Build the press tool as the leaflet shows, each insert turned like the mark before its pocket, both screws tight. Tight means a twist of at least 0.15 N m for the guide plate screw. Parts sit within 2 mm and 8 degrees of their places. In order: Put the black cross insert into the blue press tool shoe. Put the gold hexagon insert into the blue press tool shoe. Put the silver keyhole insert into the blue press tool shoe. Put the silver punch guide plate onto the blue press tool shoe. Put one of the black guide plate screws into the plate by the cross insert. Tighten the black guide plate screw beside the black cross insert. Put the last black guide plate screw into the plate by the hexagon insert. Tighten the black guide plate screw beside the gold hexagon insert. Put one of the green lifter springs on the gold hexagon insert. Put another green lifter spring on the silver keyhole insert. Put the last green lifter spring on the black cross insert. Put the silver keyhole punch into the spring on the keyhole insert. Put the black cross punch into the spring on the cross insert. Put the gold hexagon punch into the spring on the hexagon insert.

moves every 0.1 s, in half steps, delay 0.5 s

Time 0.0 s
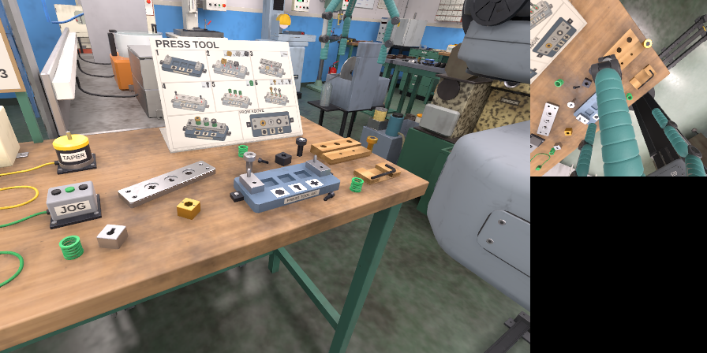C531 R550521419500600500588500548128e565428365

hold
R492512499500498500500
R480532496500494500460
R465556491500490500460
R455572490500488500460
R449584488502486500460
R445590487502484500460
R442592485500484502460
R442594485500484502460
R447592487502484502462
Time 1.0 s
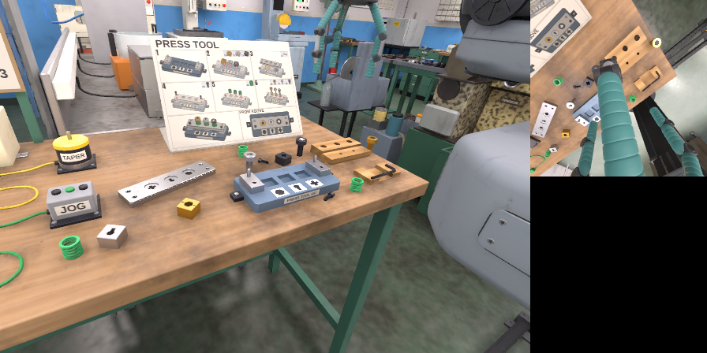C531 R545530418500600499585500553117e562429367

R449588488502484502500
R457574490502488502500
R467558493502490500500
R480534496
R492514499
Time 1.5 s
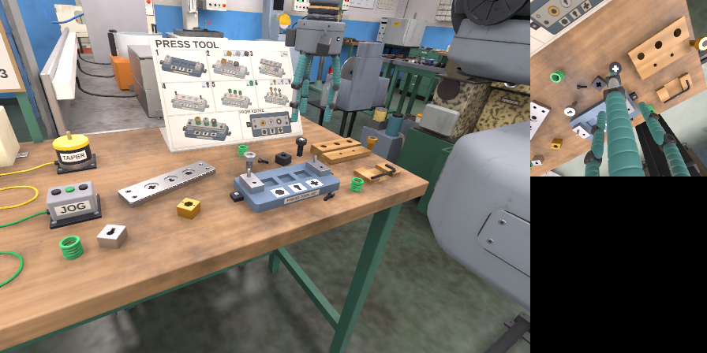C531 R528557414500600499575500566068e546440378

R500502500500500502500
hold
hold
R498502502
R494514505500498500500
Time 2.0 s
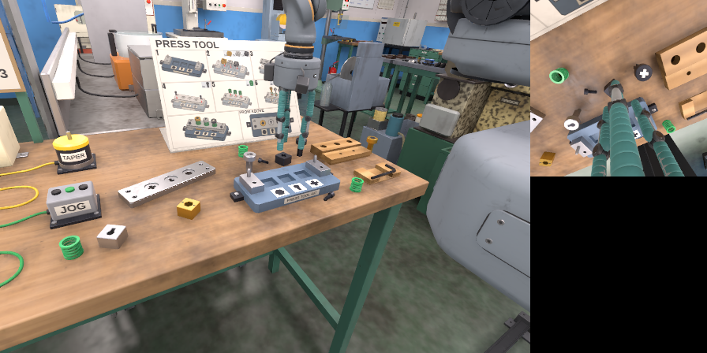C531 R521570412501600500570499571048e538449382

R491524507
R493522507
R496514504
R500512500
R500516500
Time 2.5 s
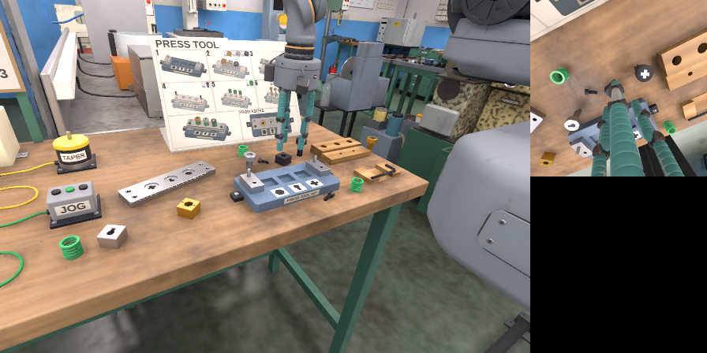C531 R521571412500600500570500571048e538449382

R500514500
R498508500
hold
hold
R500500500500500500480
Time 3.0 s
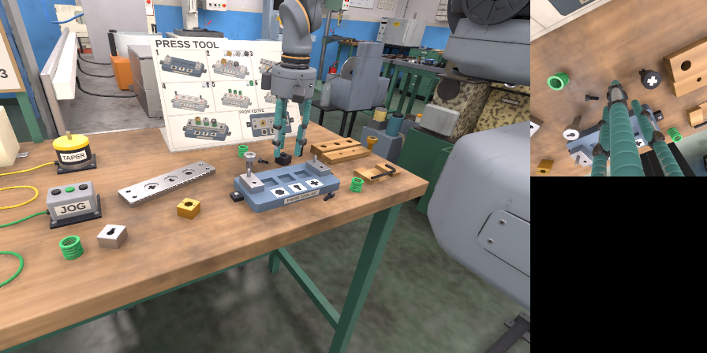C531 R519577413500600500570500572048e536454385

hold
hold
hold
hold
hold
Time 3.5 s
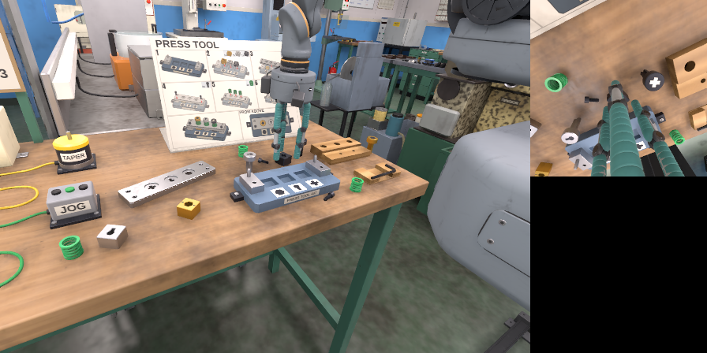C531 R519578413500600500570500572048e536454385

hold
hold
hold
hold
R505476490500504500500
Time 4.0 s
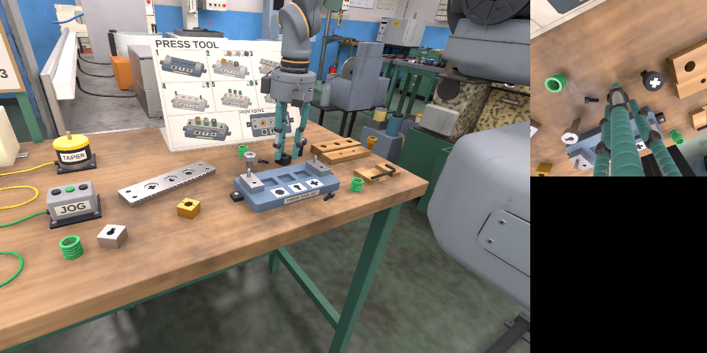C531 R519578413500600500570500572038e536455385

R512452475500508500500
R518438454500514500500
R525440438500522500500
R530466427500526500500
R531496423498528498500
R526518433498524498500
R520524452498516498500
R510516473498508500500
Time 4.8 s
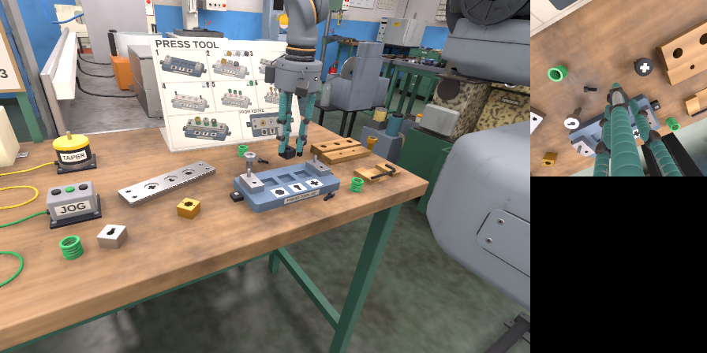C531 R522568406499600501575500566038e540442376

R503506492
hold
hold
hold
hold
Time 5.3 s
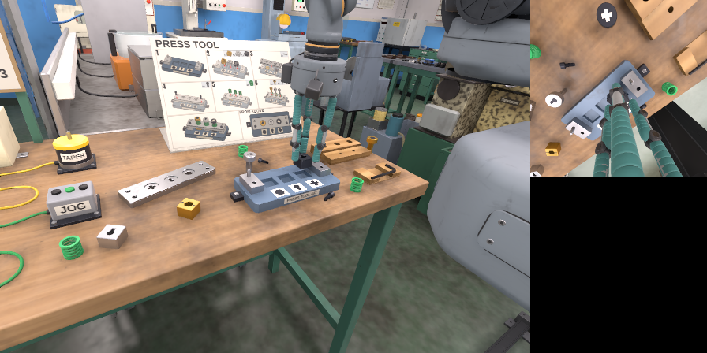C531 R529568390500600501587500550038e539439372

R500502500
R500506500
R500510500
R498510500
R500510500
R500510500
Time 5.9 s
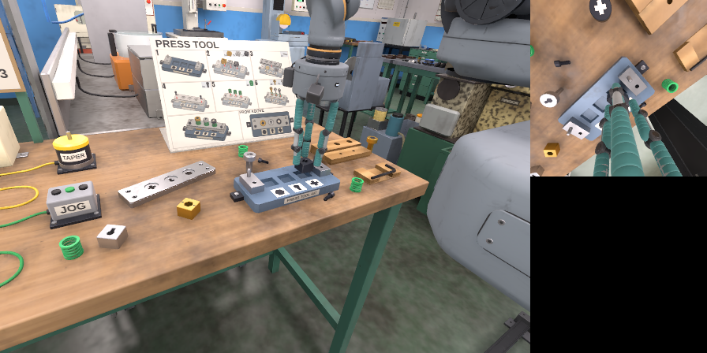C531 R529569389500600500587500549038e539439372

R500510500
R500510500
R500512500
R500510500
hold
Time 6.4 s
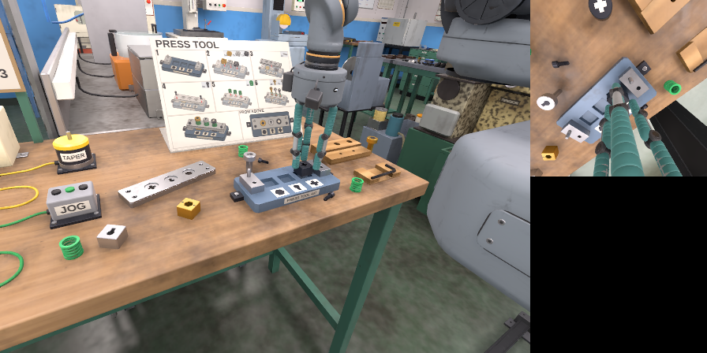C531 R529572389500600500587500549038e538441374

hold
R500502500500500500510
R500502500500500500506
hold
hold
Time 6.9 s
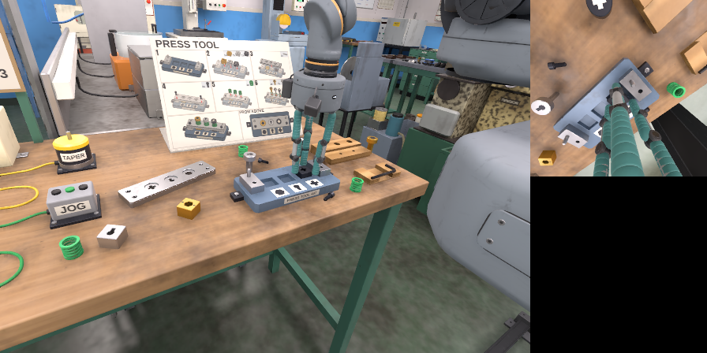C531 R529575389500600500587500549038e537444376

hold
hold
R481486490500498500500
R462472477500496500504
R441464463500494498500
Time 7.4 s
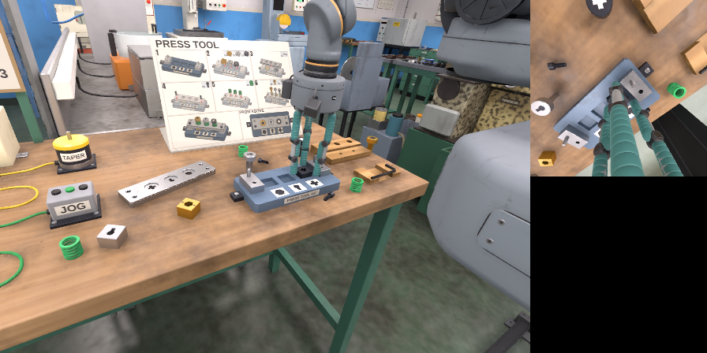C531 R529575389500600500587500549044e537444376

R424464454498492498500
R411470450498492500500
R407480446500492500500
R403490442500490500500
R399498443500490502500
R399506443500490502500
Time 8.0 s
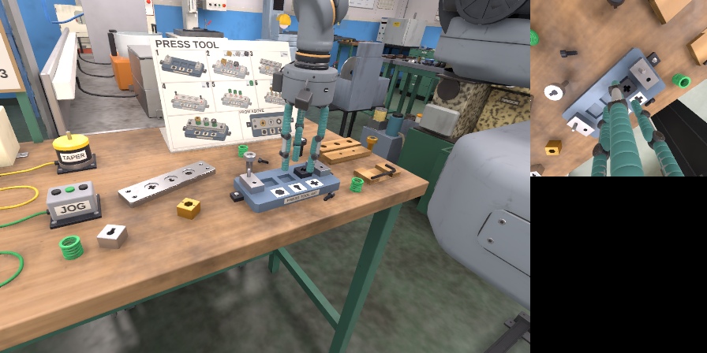C531 R519569383500600500586500552048e530439365

R405512444500492500500
R409520448500492500500
R415526451500492502500
R432528462498494502500
R454524474498496502500
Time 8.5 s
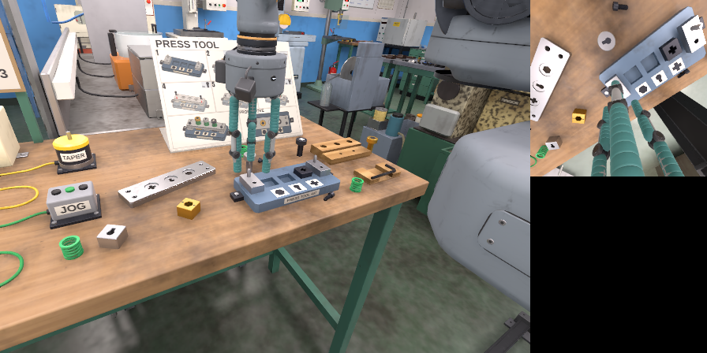C531 R496565370500600500581500558048e518439353

R477514488
hold
hold
hold
hold
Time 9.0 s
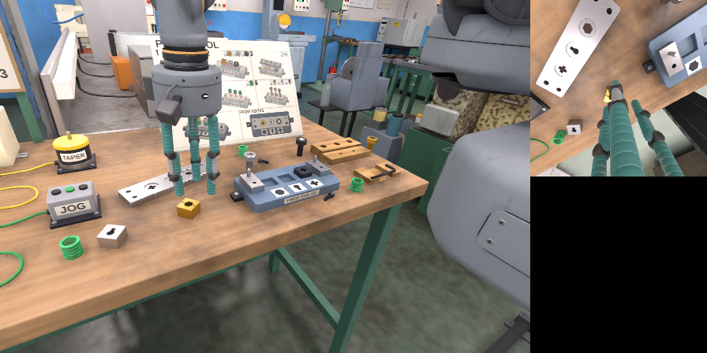C531 R473571356501600500577499564048e502448342

hold
R500508500500498500500
R500516498
R500520498500498500500
R500518500
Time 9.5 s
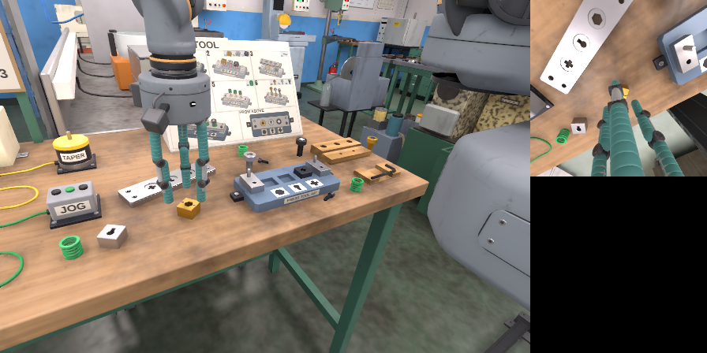C531 R470572354500600500577500564048e500449341

R500514500
R500508500
hold
hold
R502500500502500500480
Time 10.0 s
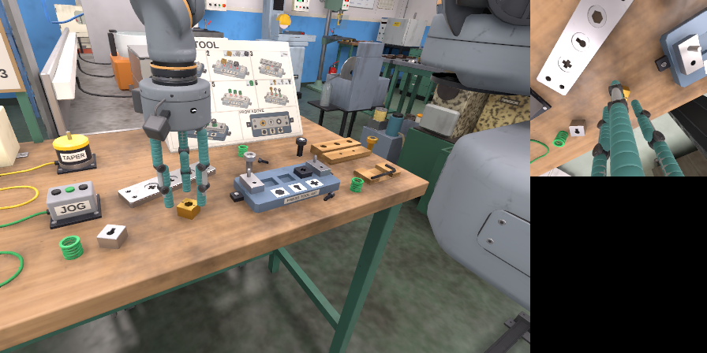C531 R470575354500600500576500565048e498451342

hold
R500500500
hold
hold
hold
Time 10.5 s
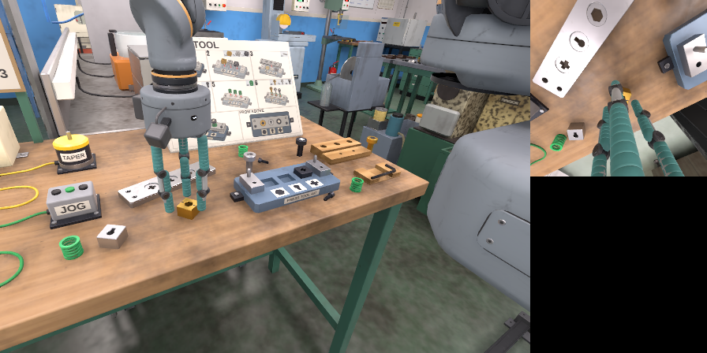C531 R470577354500600500576500565048e497453342

hold
hold
R513482507498492500500
R528462518498482500500
R545446528500472502500
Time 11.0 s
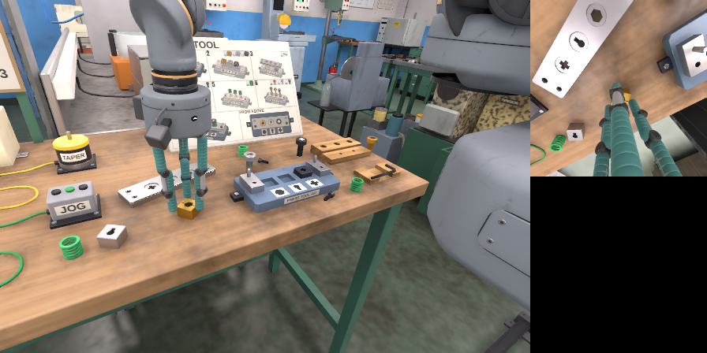C531 R470577354500600501576499565038e497453342

R557440535500464500500
R570446540500456498500
R578460545500450498500
R587476553500446498500
R591488554500444498500
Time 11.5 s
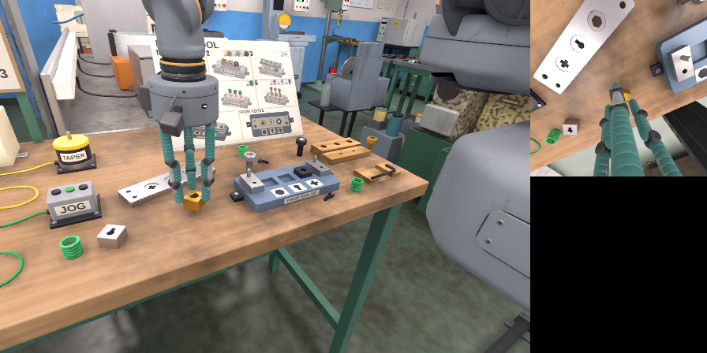C531 R474572357500600500569500572038e501449343

R581502549500448498500
R566512540500458498500
R544526526500472498500
R523536514500484498500
R509536507500492500500
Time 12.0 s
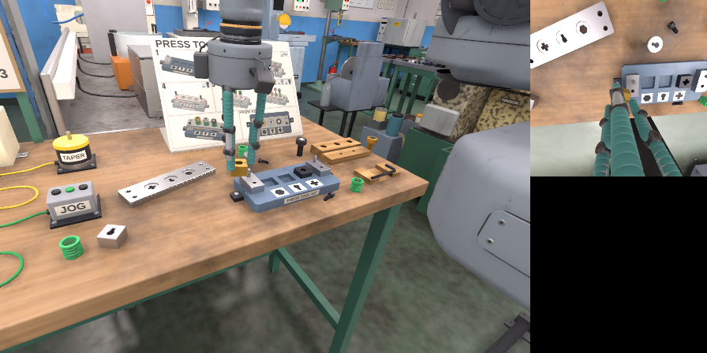C531 R497561370499600500525500597038e522436353

R502528502
R502516500
R500506498
hold
hold
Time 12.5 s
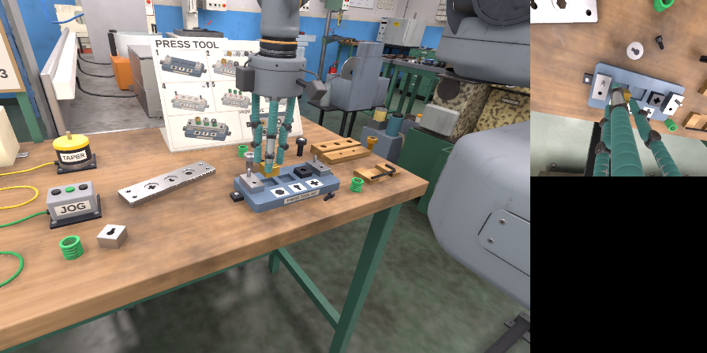C531 R508567377500600500502500600038e526439361

hold
hold
R502502502504502498500
R502506502508506495500
R500508500508506495500
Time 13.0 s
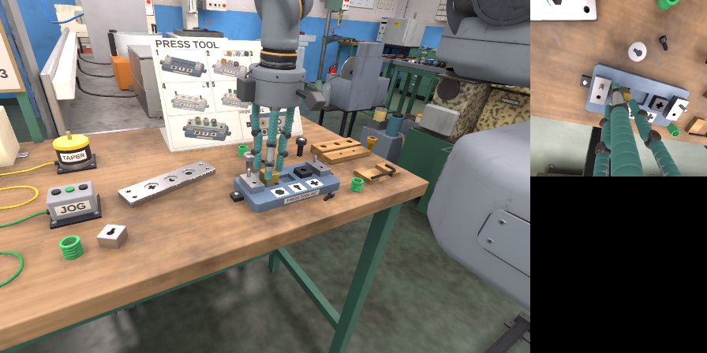C531 R508571377499600500501500600038e524442363

R498510500504504498500
R500510500
R498510502
R498512502
R498512502
hold
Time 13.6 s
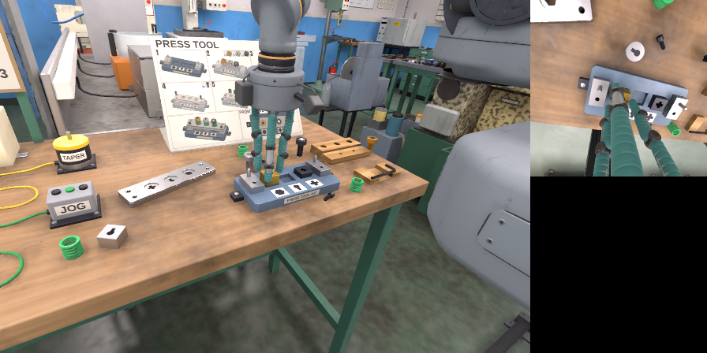C531 R508572377502600504504496600038e522442362

R500500500500500500500
R498500502
hold
hold
hold
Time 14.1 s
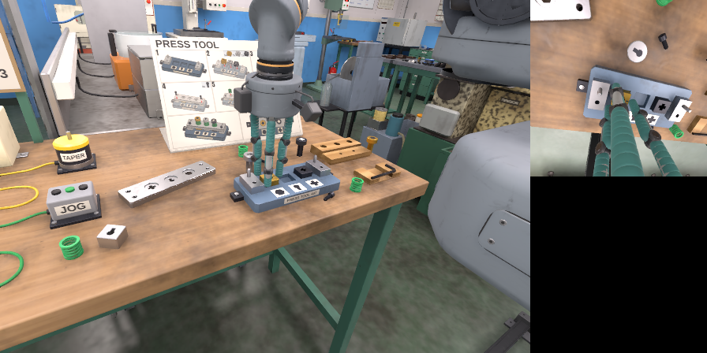C531 R508574377502600504505496600038e520444363

hold
R498492502500500502500
R498484502500500504500
R498480502
R498480502
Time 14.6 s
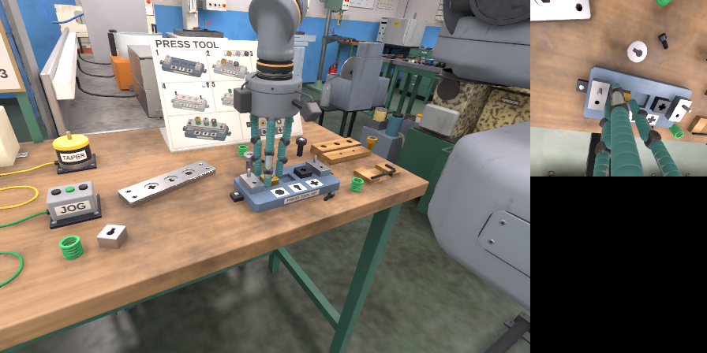C531 R508574377502600504505496600038e520444363

hold
hold
hold
hold
hold
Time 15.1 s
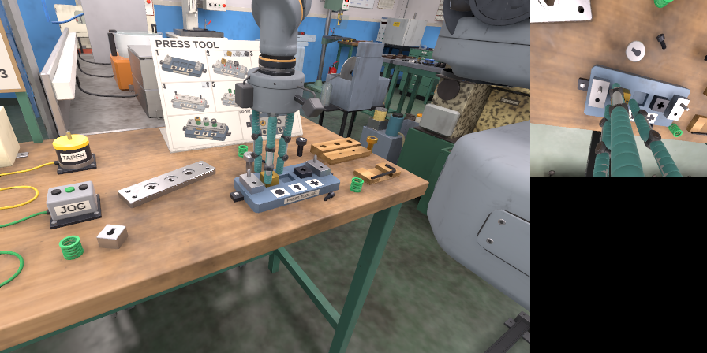C531 R508572377501600503505497600038e522442362

R502502498500498500500
R502506498
R502510498
R500510500
R500510500
R500510500
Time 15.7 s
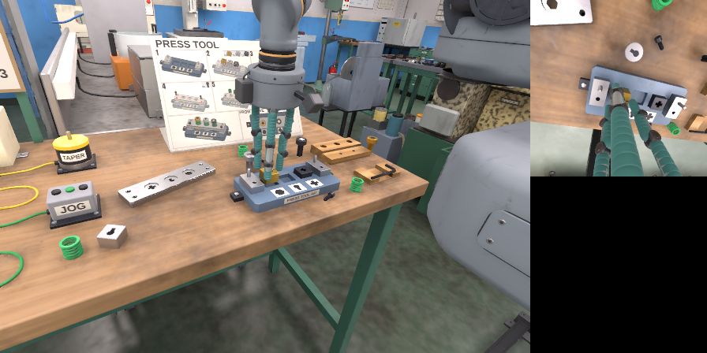C531 R508571377500600504505496600038e523441362

R500510500
hold
hold
R500500500500500502510
R500502500500500500506
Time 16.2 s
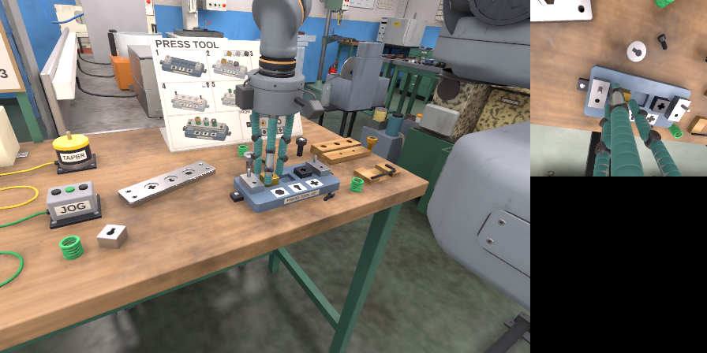C531 R508574377500600503504497600038e521444363

hold
hold
hold
hold
R500478500
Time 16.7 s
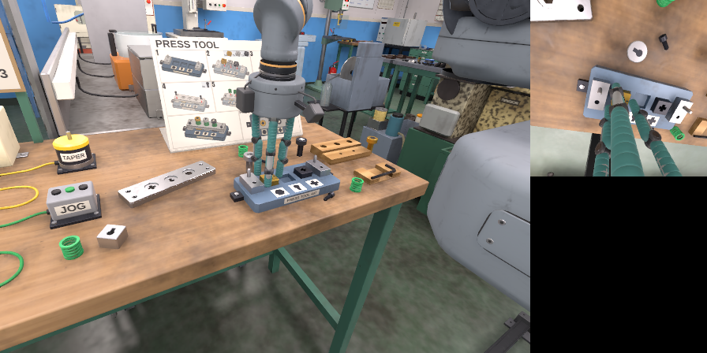C531 R508574377500600504504496600043e521444364

R498454498
R487444489
R472448478500500500504
R445468463
R421490449498502500500
R406506436
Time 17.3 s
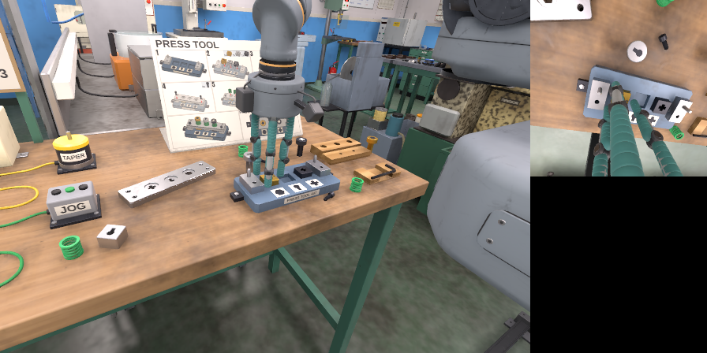C531 R508571377500600504504496600044e523441361

R400514430498502500500
R395516427498502500500
R395516427498502502500
R395516427498502502500
R398518431498502502500
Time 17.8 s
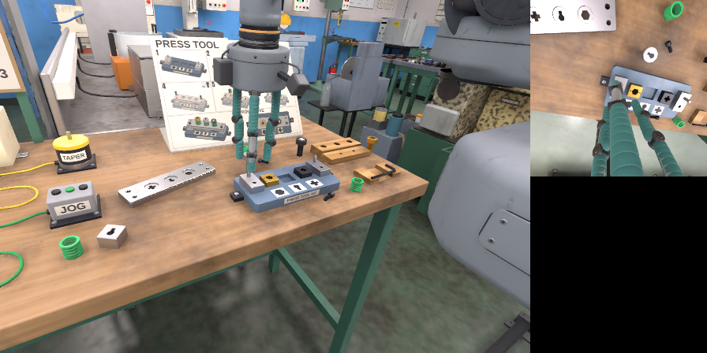C531 R497562370500600503505497600048e521437352

R400520432498502502500
R406522438498502502500
R423520450
R447518465498500502500
R472510482
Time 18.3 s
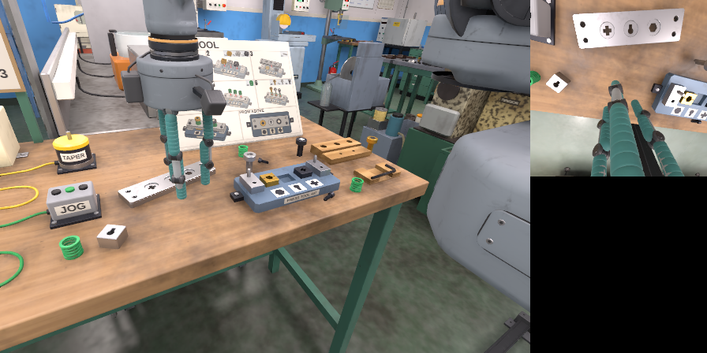C531 R469566350501600502507498600048e502445338

hold
hold
hold
R500512500500498502500
R500522500
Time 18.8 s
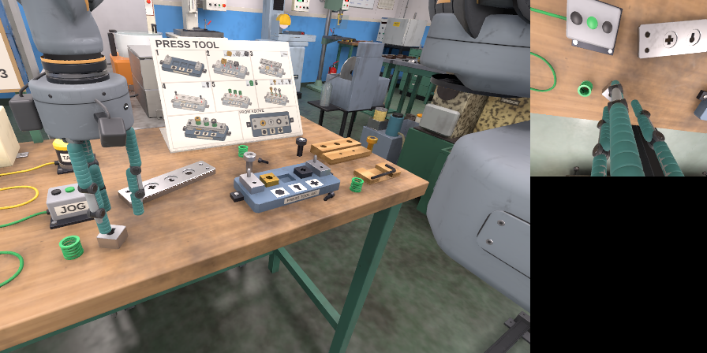C531 R446572334501600500508500600048e488459326

R500522500500498500500
R498516502
R500510500
R500506500
R500502500
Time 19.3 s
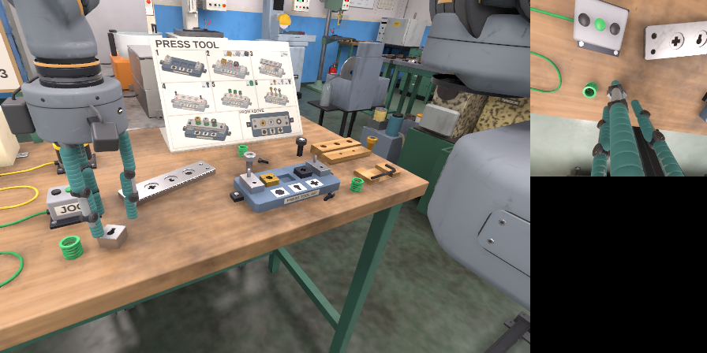C531 R446573334500600500508500600048e488459327

hold
R500500500500500500480
hold
hold
hold
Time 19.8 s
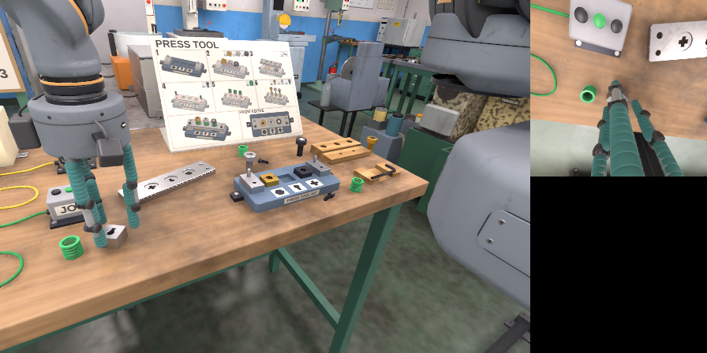C531 R446577334500600500507500600048e487462327

hold
hold
hold
hold
R517478511500516500500
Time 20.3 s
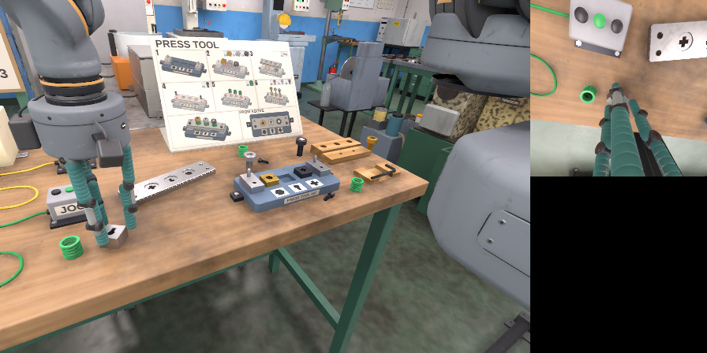C531 R445577334500600500507500600038e487462327

R534456523500534500500
R553438535500552500500
R568432544498566500500
R581446551498578500500
R591464558498588498500
R596482562498596496500
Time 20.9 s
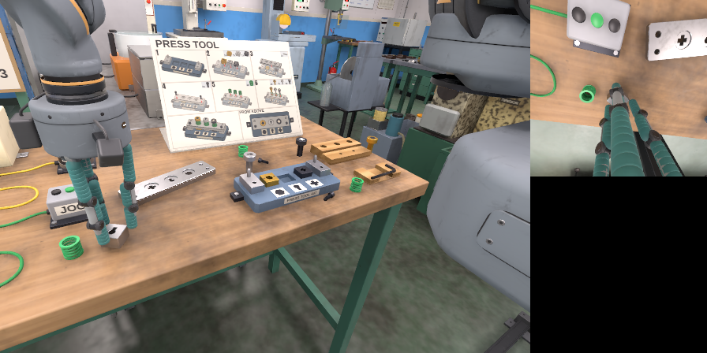C531 R447576335500600500511500599038e488460327

R600494566498600496500
R602500565500600498500
R604500565500602498500
R602498565500602498500
R602500567500602498500
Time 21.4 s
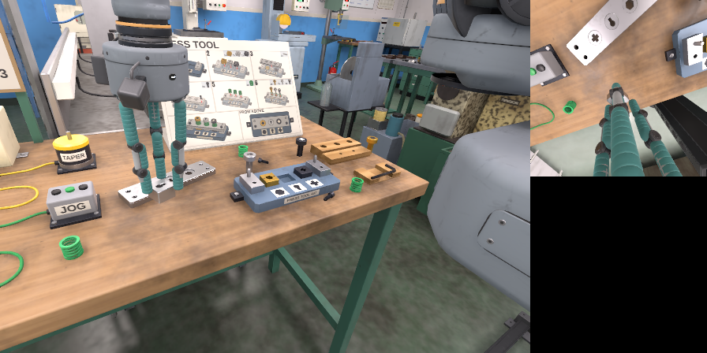C531 R466561348498600500569501572038e503442335

R600506566500600498500
R598512562500596498500
R581522553500580498500
R562530541502562498500
R538534525502538498500
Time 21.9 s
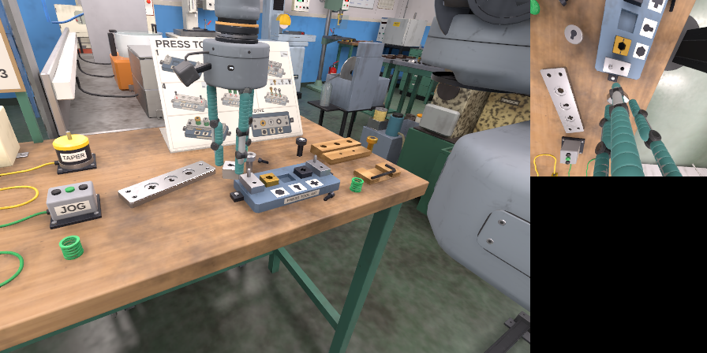C531 R496561367499600500597501474038e521436350

R517530511502518500500
R504518504500506500500
R502508500
hold
hold
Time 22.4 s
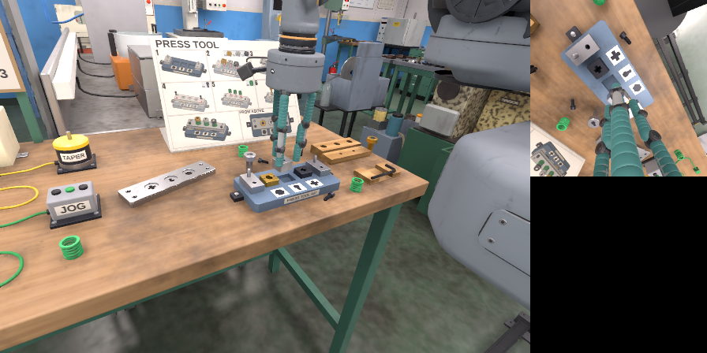C531 R517565381499600500556500417038e530438361

hold
R500500500
hold
hold
hold
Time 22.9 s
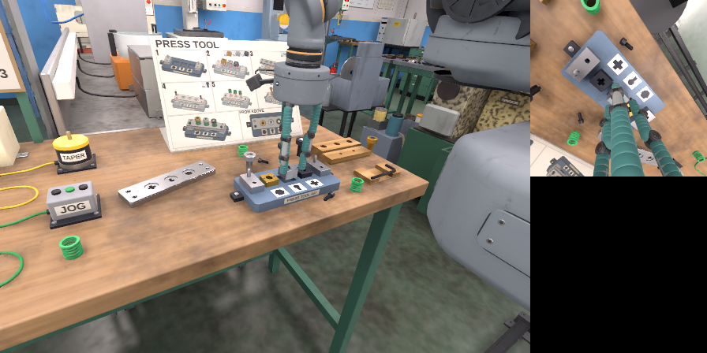C531 R519570382500600500549500413038e530441365

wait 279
R500502500500504500500
R498504502500508500500
R496508502500508500500
R498510500
R500510500
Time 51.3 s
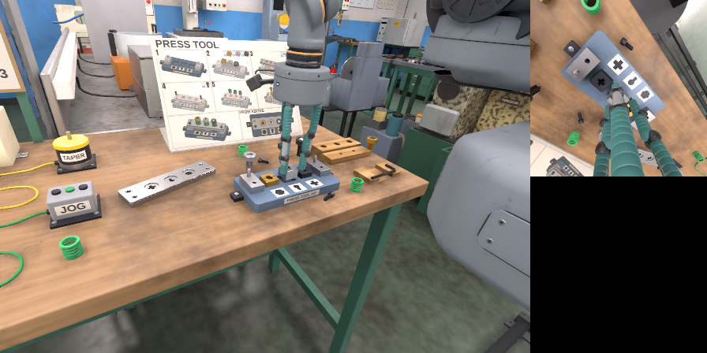C531 R519570382500600500549500413038e530441365

R500508500
R500506500
hold
hold
hold
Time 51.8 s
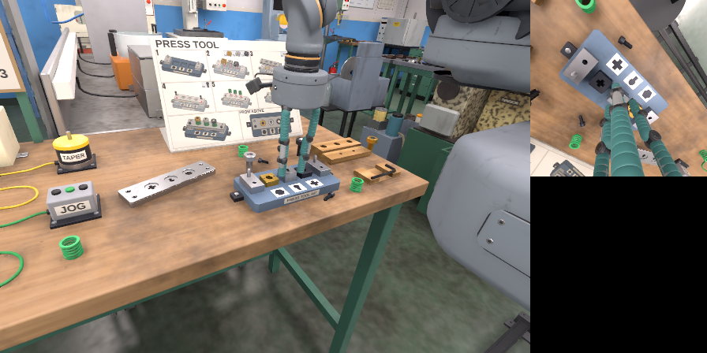C531 R519572383500600500545500411038e529442367

hold
hold
hold
R500498500500500500510
R500498500500500500506
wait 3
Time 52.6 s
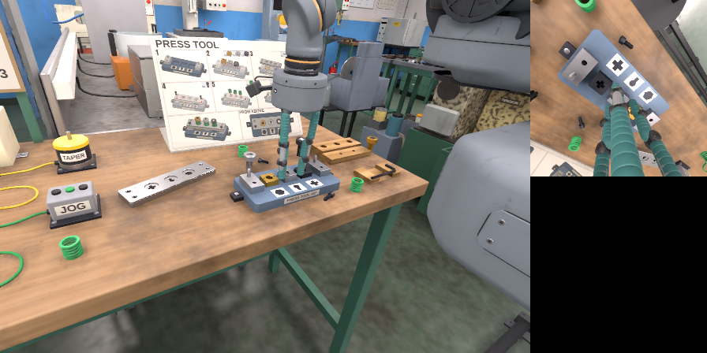C531 R519573383500600500545500411038e529443367

hold
R494488499500498500500
R484476497500496500540
R464474497500494500540
R441480495500490500540
R415492491500486500540
R397502489500484500536
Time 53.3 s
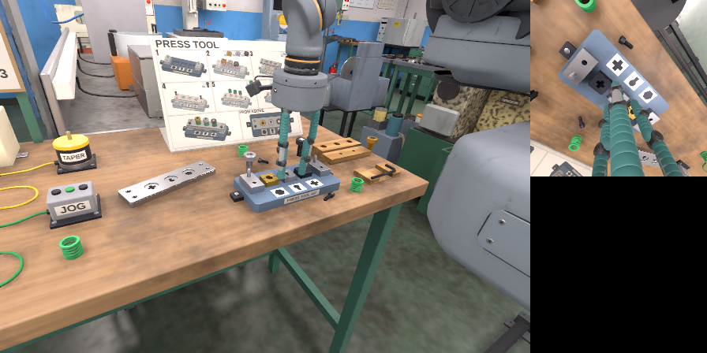C531 R519573383500600500545500411044e529443367

R389506490500482500500
R387506490500480500500
R389508490500480502500
R391512489502482502500
R397518491502482502500
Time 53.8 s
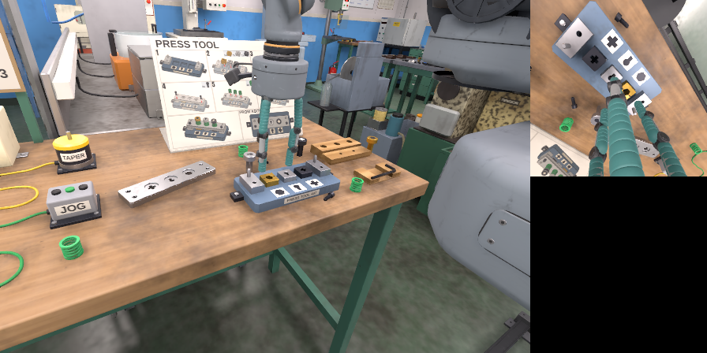C531 R506568382500600500552500414065e523442361

R405524490500484502500
R425524494500488502500
R448520497500490504500
R472512498
R490504501
